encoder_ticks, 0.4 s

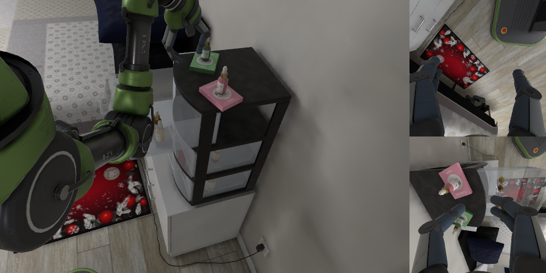R joints -17 45 109 -44 -111 -152, 633 -146 1370, 18 -8 -98, -72 67 -19, 45, tips 0 -32 145, 12 30 146, -12 31 147. L joints 0 -1 76 0 -115 0, 364 221 804, 0 0 -100, -100 0 0, 126, tips 0 75 145, 12 -74 147, -12 -74 147. Torso joints 786. Camera 26 -452 1779, 63 23 -74, 44 -89 9
1855,2555,3284,1548,782,323,45,0,-32,145,12,30,146,-12,31,147,2048,2037,2913,2048,739,2048,126,0,75,145,12,-74,147,-12,-74,147,786

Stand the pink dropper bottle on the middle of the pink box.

done
